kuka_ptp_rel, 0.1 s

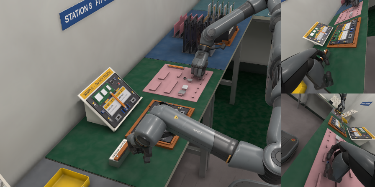R joints 51 99 -73 121 125 -40 -63, 439 -297 2, 0 -1 -100, 27 96 -1, 3, tips 17 32 108, 25 60 109, 6 43 75, -13 40 66. L joints -2 67 11 106 91 -74 -36, 501 428 76, 0 -1 -100, -70 71 0, 9, tips 17 -28 107, 26 -64 109, 6 -44 74, -13 -40 66. Torso joints 587. Base. Camera 184 1219 869, 31 -79 -53, -94 -34 -5

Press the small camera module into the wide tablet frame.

R: GRIP(0.0)
R: SET_thumb({thumb_x 0.0, thumb_y 1.5, thumb_z 0.0})
R: SET_index({index_x 0.0, index_y -1.0, index_z 0.0})
L: GRIP(9.7)
